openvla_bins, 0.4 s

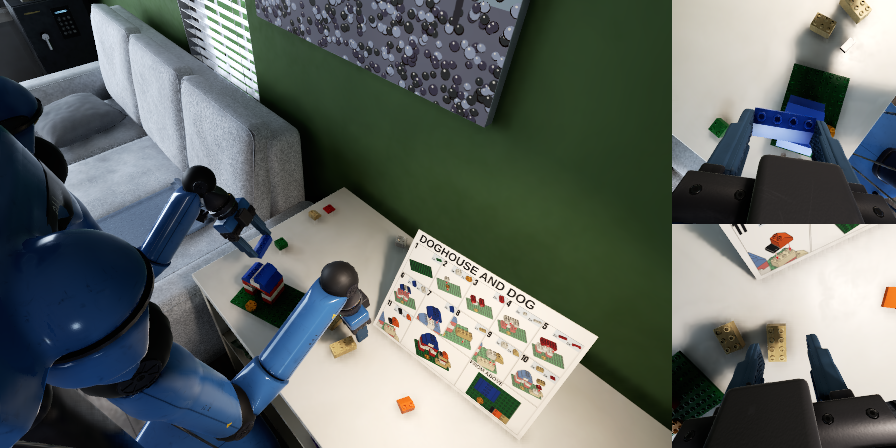R 45 246 959, 17 61 77, 56 59 -59, 47. L -203 48 1050, 50 65 57, -38 76 -53, 62. Base. Camera 978, 0 -70 -72

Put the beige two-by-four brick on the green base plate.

108 156 159 113 125 168 129 111 168 159 111 128 157 143 128 128 128
